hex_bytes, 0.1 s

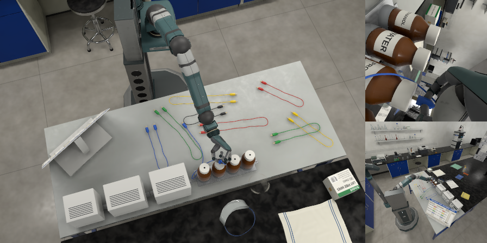R 128 1762 564, -23 41 -88, 95 -8 -29, 2, tips 17 34 106, 18 57 109, 7 46 63. Base. Camera 1943, -3 91 41, 100 3 0

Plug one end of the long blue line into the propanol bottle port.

8117FD80880581D7F7FFF8008207ED8077E67EC800800800800800800
